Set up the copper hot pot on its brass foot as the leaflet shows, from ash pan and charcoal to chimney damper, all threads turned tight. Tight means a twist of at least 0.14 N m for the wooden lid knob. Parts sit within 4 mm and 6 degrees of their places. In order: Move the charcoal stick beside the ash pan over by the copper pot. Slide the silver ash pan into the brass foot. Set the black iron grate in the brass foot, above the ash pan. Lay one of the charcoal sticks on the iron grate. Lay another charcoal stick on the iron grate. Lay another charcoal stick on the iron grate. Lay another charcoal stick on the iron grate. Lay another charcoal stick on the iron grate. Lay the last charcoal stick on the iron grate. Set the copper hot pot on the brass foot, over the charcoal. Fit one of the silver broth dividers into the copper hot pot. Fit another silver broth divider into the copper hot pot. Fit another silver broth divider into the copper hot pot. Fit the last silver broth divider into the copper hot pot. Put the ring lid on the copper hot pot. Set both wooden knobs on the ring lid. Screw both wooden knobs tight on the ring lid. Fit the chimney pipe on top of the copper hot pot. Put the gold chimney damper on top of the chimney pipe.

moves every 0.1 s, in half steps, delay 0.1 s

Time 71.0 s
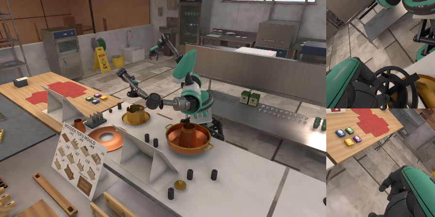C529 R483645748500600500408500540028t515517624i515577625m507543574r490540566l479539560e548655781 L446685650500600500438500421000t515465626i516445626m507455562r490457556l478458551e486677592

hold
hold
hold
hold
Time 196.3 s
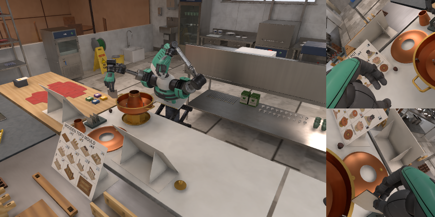C529 R406675639499600500499500400000t515542624i524554625m507554625r490542556l478541551e402664738 L501637626500600500574500568024t515473625i524434625m506434625r490460566l478461560e571655631

R560520536501484499500
R531538520501492499500
R510532507
R501512501
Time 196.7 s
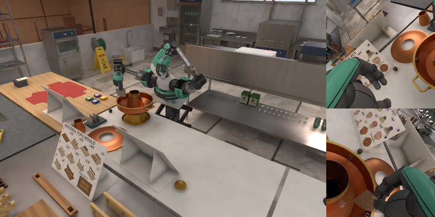C529 R419677647499600500511500401000t515542624i524554625m507554625r490543556l478542551e400667744 L502637626500600500574500568024t515473625i524434625m506434625r490460566l478461560e571655631

hold
hold
R500512503493498499500
R499528504487496499500e488520527
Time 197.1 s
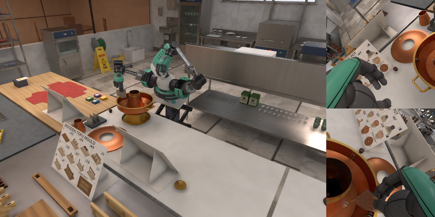C529 R419679647500600500511500401000t515542624i524554625m507554625r490543556l478542551e399668744 L502637626500600500574500568024t515473625i524434625m506434625r490460566l478461560e571655631

R497540503e488522530
R499542501496498499500e492516520
R501538501e493516513
R501532501
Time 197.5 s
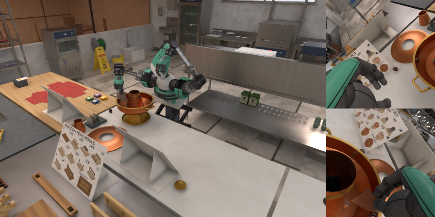C529 R419686647500600494513494401000t515542624i524554625m507554625r490543556l478542551e397672749 L501637626500600500574500568024t515473625i524434625m506434625r490460566l478461560e571655631

R500518500
hold
hold
R501498501
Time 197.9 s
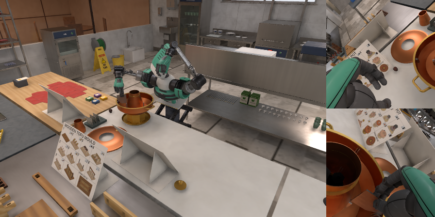C529 R419691647501600494513494401000t515542624i524554625m507554625r490543556l478542551e396674750 L501637626500600500574500568024t515473625i524434625m506434625r490460566l478461560e570655631

hold
R500502500
R500504500
R500506500t503521491m498488493
R501506501
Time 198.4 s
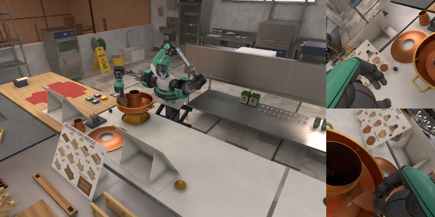C529 R419692647501600494513494401000t515542624i524554625m507554625r490543556l478542551e396674750 L501637626500600500574500568024t515473625i524434625m506434625r490460566l478461560e570655631

R501506501
R501504501
R500506500
R500506500
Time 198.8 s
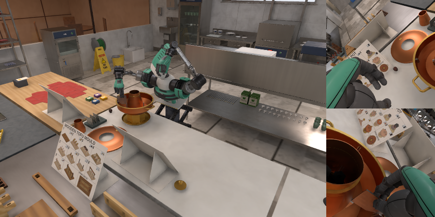C529 R419693647501600494513494401000t515542624i524554625m507554625r490543556l478542551e396675751 L501637626500600500574500568024t515473625i524434625m506434625r490460566l478461560e570655631

hold
hold
hold
R501514501
R501528501
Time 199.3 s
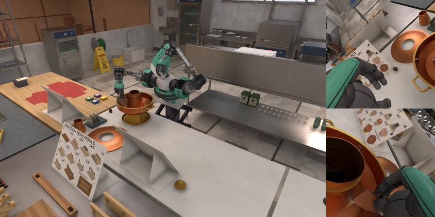C529 R419694647501600494513494401000t515542624i524554625m507554625r490543556l478542551e396675751 L502637626500600500574500568024t515473625i524434625m506434625r490460566l478461560e570655631

R500538500
R500538500
R500534500
R500524503
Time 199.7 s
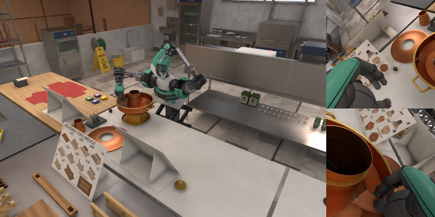C529 R419701647501600494513494401000t515542624i524554625m507554625r490543556l478542551e395678752 L501637626500600500574500568024t515473625i524434625m506434625r490460566l478461560e570655631

R501512501
R500506500
R500502500
hold
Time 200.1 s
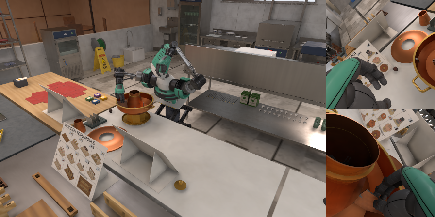C529 R419705647501600494513494401000t515542624i524554625m507554625r490543556l478542551e395680752 L502637626500600500574500568024t515473625i524434625m506434625r490460566l478461560e570655631

hold
Rt501511496i499495498m499494497
R500498500t500499500i500499500m500499500
Ri500501500m500501500
R500492500t500499500i500502500m500502500
R500468500t500499500i500503500m500502500e503482497
R494444497500502500500t500498500i500503500m500503500e508472489
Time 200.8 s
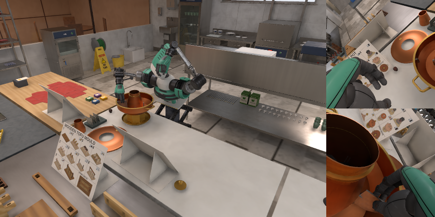C529 R419704647501600494513494401001t515540625i524556625m507555625r490543556l478542551e395679752 L502637626500600500574500568024t515473625i524434625m506434625r490460566l478461560e570655631

R467442479500510500500t500491500i500507500m500507500r500499504l501498502e510472476
R436460457503516500500i500505500l501498503
R413484440503520500500r500498507l501498506
R406506436501522501500m499501500
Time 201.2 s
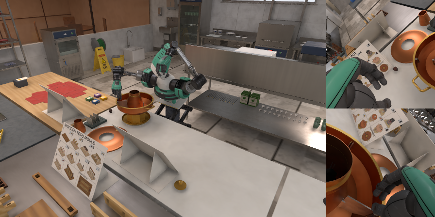C529 R413694643500600495507495400014t515533625i524562625m507562625r490542559l479540553e397674747 L502637626500600500574500568024t515473625i524434625m506434625r490460566l478461560e571655631

R402520437501524501500r500500503l500499503e512500448
R402524440501526501500r500500502l500500502e516502443
R400528444501530501500r500500502l500500502e519504440
R401534450501532501500e522506443
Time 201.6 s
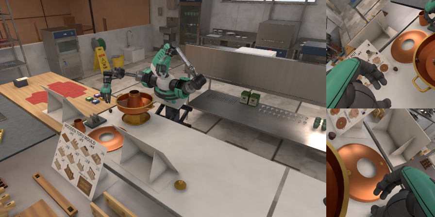C529 R393697630500600497491497400017t515531625i524563625m506563625r490541563l479539557e399674735 L501637626500600500574500568024t515473625i524434625m506434625r490460566l478461560e571655631

R401534461501536501500
R404538475501538501500r500499501l500500501
R415542495501540501500
R428544513501540501500
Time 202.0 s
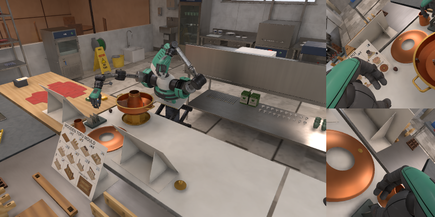C529 R371705622500600499464499407017t515531625i524563625m506563625r490540566l479539559e405677722 L502637626500600500574500568024t515473625i524434625m506434625r490460566l478461560e571655631

R442552530501540501500
R454560536501536499500
R472566526501524499500
R487560513500512500500e487516516
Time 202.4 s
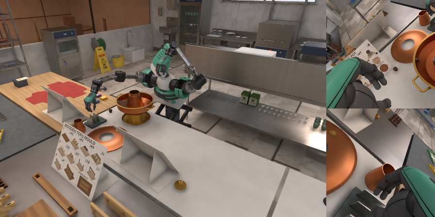C529 R360714626501600500443500418017t515531625i524563625m506563625r490540566l478539560e402679725 L502637626500600500574500568024t515473625i524434625m506434625r490460566l478461560e571655631

R497538503e493506507
hold
hold
hold
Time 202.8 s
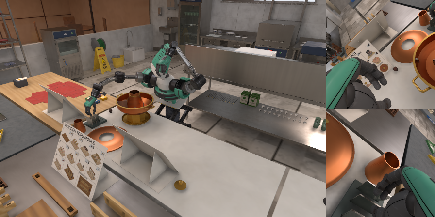C529 R359723628501600500438501421017t515531625i524563625m506563625r490540566l478539560e401681727 L501637626500600500574500568024t515473625i524434625m506434625r490460566l478461560e571655631

R500512500
R500526500
R501534501501500501500
R501528501
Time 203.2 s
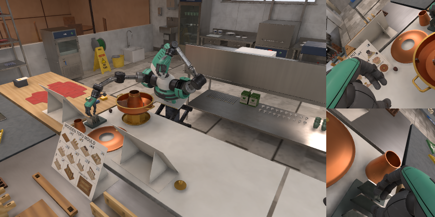C529 R359726628500600500438501421017t515531625i524563625m506563625r490540566l478539560e400683727 L502637626500600500574500568024t515473625i524434625m506434625r490460566l478461560e571655631

R501516501
hold
hold
hold
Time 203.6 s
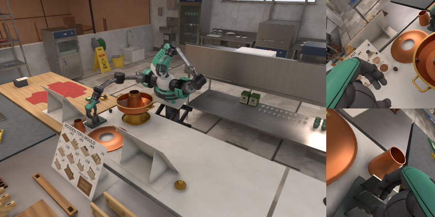C529 R359729628500600501438501421017t515531625i524563625m506563625r490540566l478539560e400684728 L502637626500600500574500568024t515473625i524434625m506434625r490460566l478461560e571655631

Rt500506500i500495500m500495500
hold
Rt500506500i500494500m500495500
Rt500506500i500494500m500495500
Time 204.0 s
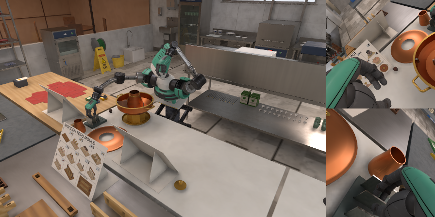C529 R359729628500600501438501421008t515535625i524558626m506558625r490540566l478539560e400684728 L502637626500600500574500568024t515473625i524434625m506434625r490460566l478461560e571655631

Rt500505500i500494500m500495500
Rt500506500i500494500m500495500
Rt500505498i499497499m500499499
R500498500t501513495i498495497m500496497r500501498l501500498
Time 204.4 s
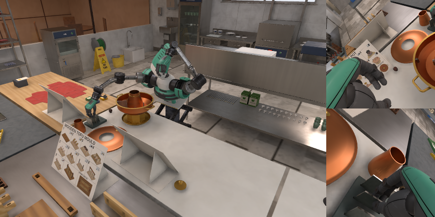C529 R359729628500600501438501421000t515539625i524553626m506554626r490540566l478539560e400684728 L502637626500600500574500568024t515473625i524434625m506434625r490460566l478461560e571655631

R500482500t502521491i497491495m499493495r500500497
R500454500t503522490i497489495m499491495l501500497
R501422501t503520491r500500497l501500497
R504400504r500500497
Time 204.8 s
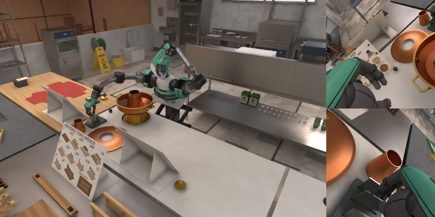C529 R358724628500600501438501421000t515542624i523554625m505554625r490540563l479539557e400683727 L501637626500600500574500568024t515473625i524434625m506434625r490460566l478461560e571655631

R509388506r500500497l500500498e517452486
R511386508501502499500r500500497l500500498e522450486
R516386513e525450488
R523390517500504500500t502519492r500501497l500501498e520452494
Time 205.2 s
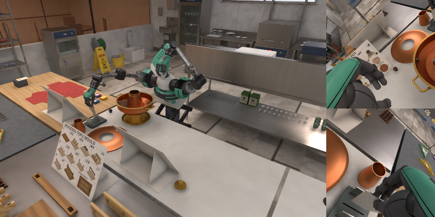C529 R361698630501600501438501422000t515542624i523554625m505554625r490540559l479539554e405672725 L502637626500600500574500568024t515473625i524434625m506434625r490460566l478461560e571655631

R530392524500506500500e518452507
R540396534500508500500
R553410543500510500500r499501498l500501498
R563424553500512500500
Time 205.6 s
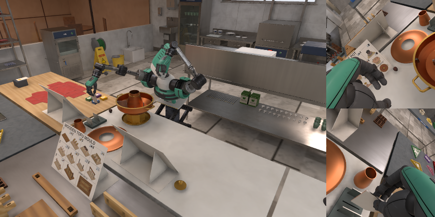C529 R367680635500600501434501425000t515542624i523554625m505554625r490541558l479540553e407664727 L502637626500600500574500568024t515473625i524434625m506434625r490460566l478461560e571655631

R576446563500514500500
R584468569501514501500r500502499l500501499e489476571
R587484571501516499500e491482569
R590494571501518499500e494488564
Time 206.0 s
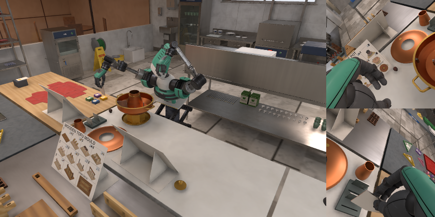C529 R385670649500600500426500433000t515542624i523554625m505554625r490543556l478542551e405658743 L501637626500600500574500568024t515473625i524434625m506434625r490460566l478461560e571655631

R591498570501518499500e496490555
R593500568501518499500e500490545
R594498567501520499500e505486535
R597500564501524499500e510482527
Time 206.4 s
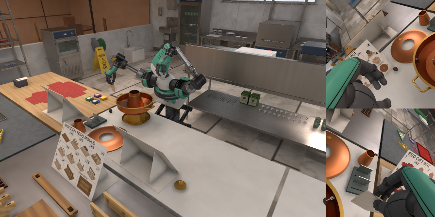C529 R401670662499600500419499442000t515542624i523554625m505554625r490543556l478542551e404656752 L501637626500600500574500568024t515473625i524434625m506434625r490460566l478461560e571655631

R600500558501526499500e516476513
R601500554503528497500e521472501
R601498543503532497500e528464486
R598500529501536499500e535458470
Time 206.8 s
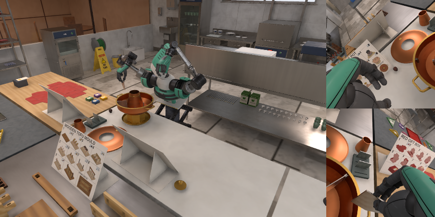C529 R421670674500600500409500458000t515542624i523554625m505554625r490543556l478542551e407652756 L501637626500600500574500568024t515473625i524434625m506434625r490460566l478461560e571655631

R592508515501538499500e542454463
R582522502501538499500e549452461
R559538497503530500500e539466469
R534550497501518499500e518488479
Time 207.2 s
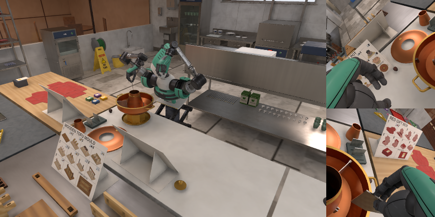C529 R439672676499600500401499483000t515542624i523554625m505554625r490543556l478542551e415643749 L502637626500600500574500568024t515473625i524434625m506434625r490460566l478461560e571655631

R513544498
R501522501501502499500
hold
R501498501
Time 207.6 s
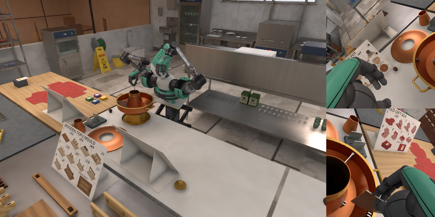C529 R441679676500600501401500489000t515542624i523554625m505554625r490543556l478542551e417642747 L501637626500600500574500568024t515473625i524434625m506434625r490460566l478461560e570655631

hold
hold
R501510496499500507500
R506524491497502514500
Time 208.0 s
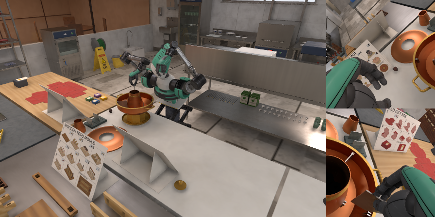C529 R441680676498600501401498489000t515542624i523554625m505554625r490543556l478542551e418641746 L501637626500600500574500568024t515473625i524434625m506434625r490460566l478461560e571655631

R504536493
R503542497499500504500
R500540500
R500532500
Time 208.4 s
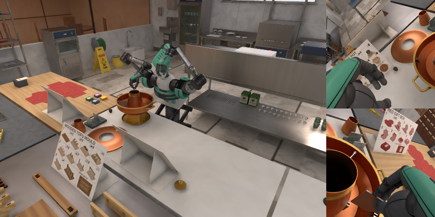C529 R442687675493600500401493489000t515542624i523554625m505554625r490543556l478542551e418642744 L502637626500600500574500568024t515473625i524434625m506434625r490460566l478461560e571655631

R500518500
hold
hold
hold
R500500503
